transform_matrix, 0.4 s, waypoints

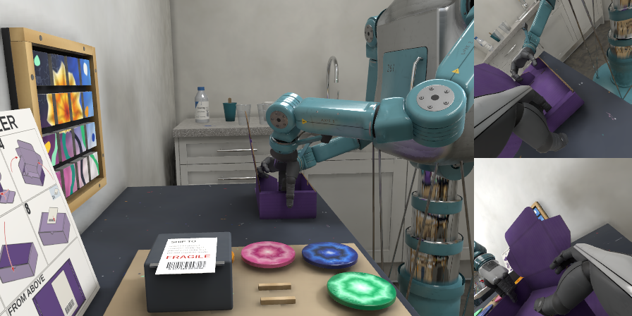R 411 -117 68, 15 98 -15, 98 -13 12, 61, tips 15 9 124, 21 84 125, 4 85 125. L 444 89 49, 4 19 -98, 15 97 19, 22, tips 15 -21 124, 15 -73 125, 6 -43 72. Base. Camera 690 958 322, -14 -97 -18, -99 15 -2
right matrix: -0.096 0.984 0.151 0.411 0.168 -0.134 0.977 -0.117 0.981 0.120 -0.153 0.068; gripper: 0.061; thumb: 0.015 0.009 0.124; index: 0.021 0.084 0.125; middle: 0.004 0.085 0.125
left matrix: -0.987 0.153 0.040 0.444 0.158 0.969 0.188 0.089 -0.010 0.192 -0.981 0.049; gripper: 0.022; thumb: 0.015 -0.021 0.124; index: 0.015 -0.073 0.125; middle: 0.006 -0.043 0.072
base: 0.000 0.000 0.000

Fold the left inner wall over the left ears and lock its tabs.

right matrix: -0.067 0.986 0.155 0.408 0.163 -0.142 0.976 -0.117 0.984 0.091 -0.151 0.052; gripper: 0.062; thumb: 0.007 0.006 0.123; index: 0.021 0.085 0.125; middle: -0.002 0.082 0.125
left matrix: -0.988 0.149 0.041 0.446 0.155 0.957 0.245 0.096 -0.003 0.248 -0.969 0.030; gripper: 0.019; index: 0.016 -0.065 0.124; middle: 0.006 -0.043 0.074
base: 0.000 0.000 0.001
